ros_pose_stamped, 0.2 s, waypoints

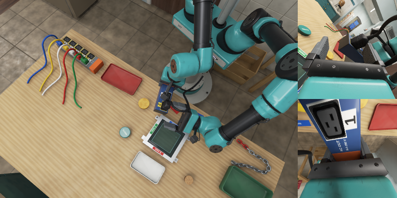R 579 136 172, 8 -15 -98, 55 -82 17, 55. L 670 253 178, 55 -82 17, -65 -30 70, 94. Camera 885 317 895, -25 -24 -94, -75 66 4
right_pose: {position: {x: 0.5790, y: 0.1356, z: 0.1717}, orientation: {x: 0.954, y: 0.288, z: 0.014, w: 0.086}}
right_gripper: {position: 0.0549}
left_pose: {position: {x: 0.6697, y: 0.2525, z: 0.1778}, orientation: {x: 0.642, y: -0.062, z: 0.488, w: 0.588}}
left_gripper: {position: 0.0936}

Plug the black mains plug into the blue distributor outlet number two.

right_pose: {position: {x: 0.5791, y: 0.1359, z: 0.1731}, orientation: {x: 0.954, y: 0.288, z: 0.018, w: 0.084}}
right_gripper: {position: 0.0448}
left_pose: {position: {x: 0.6698, y: 0.2528, z: 0.1780}, orientation: {x: 0.643, y: 0.080, z: 0.345, w: 0.679}}
